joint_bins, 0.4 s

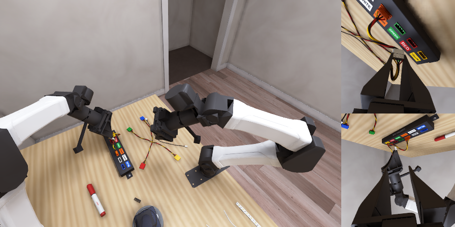R joints 44 -51 132 46 85 -17, 214 -147 984, 50 62 -61, -84 51 -17, 38. L joints 31 26 84 54 63 -15, 373 34 878, -3 -51 -86, 75 55 -36, 20. Camera -90 -37 1444, 60 -31 -74, -47 -88 0

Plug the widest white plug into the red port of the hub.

128 128 128 128 128 128 129 134 120 140 118 140 80 33
